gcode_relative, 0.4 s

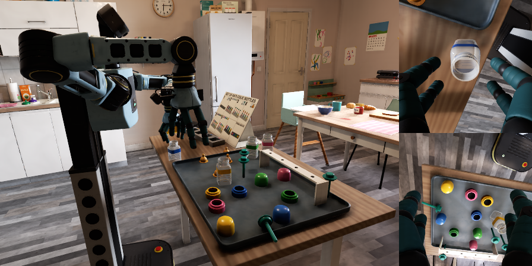R 292 -450 293, 0 0 -100, -34 94 0, 112, tips 19 -66 131, 19 66 131, -19 66 131, -19 -66 131. L 277 71 126, 0 0 -100, -90 -43 0, 64, tips 19 40 131, 19 -40 131, -19 -40 131, -19 40 131. Base. Camera 222 -1079 492, 16 94 -29, 98 -18 -5

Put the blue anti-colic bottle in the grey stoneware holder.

T2 G91 G1 X1.2 Y0.9 Z-29.2 A0.0 B0.0 C0.0 S63.8
